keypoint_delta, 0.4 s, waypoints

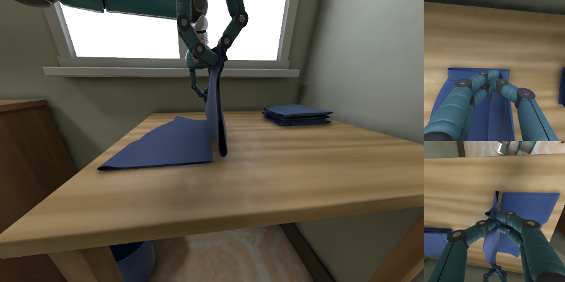R 5 -38 252, 14 99 4, -97 14 -18, 0, tips 0 -5 141, 12 6 144, -12 7 144. L -26 41 532, 8 96 28, 99 -11 8, 0, tips 0 -2 142, 12 0 145, -12 3 144. Base. Head 13 23. Camera 908, 0 38 92, 100 0 0

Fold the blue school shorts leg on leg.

R457513493518496502510500500t500522486i500481490m500480489 L471508496517496501518499501t500492496i500509496m500506497
